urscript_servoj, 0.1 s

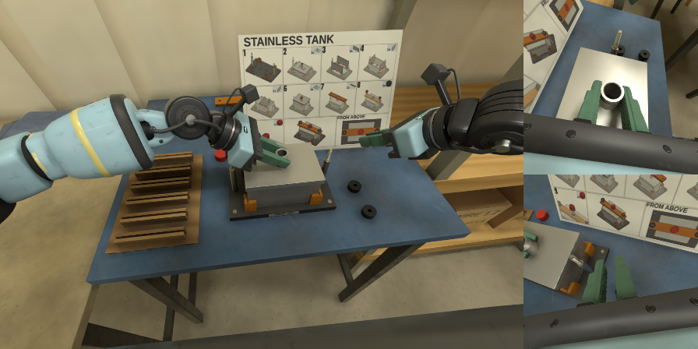R joints 119 74 -96 127 -113 46 32, 520 -262 150, 63 37 -68, 50 -87 0, 13. L joints 103 25 -85 93 -74 40 -32, 519 -80 116, 3 -82 -57, -100 -4 0, 26. Torso joints 427. Base. Head -5 50. Camera 180 -7 466, 64 -6 -77, -9 -100 0
servoj([2.0758, 1.2929, -1.6691, 2.2105, -1.9655, 0.8007, 0.5598]) # right
rq_move(226) # right
servoj([1.8053, 0.4292, -1.4905, 1.6168, -1.2882, 0.6981, -0.5666]) # left
rq_move(196) # left
set_torso([0.427])
set_base([0.000, 0.000, 0.0000])
set_head([-0.0886, 0.8720])

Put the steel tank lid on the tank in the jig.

servoj([2.0759, 1.2932, -1.6691, 2.2114, -1.9662, 0.8009, 0.5606]) # right
servoj([1.8061, 0.4319, -1.4891, 1.6185, -1.2863, 0.7000, -0.5674]) # left
rq_move(156) # left
set_base([0.000, 0.000, -0.0001])
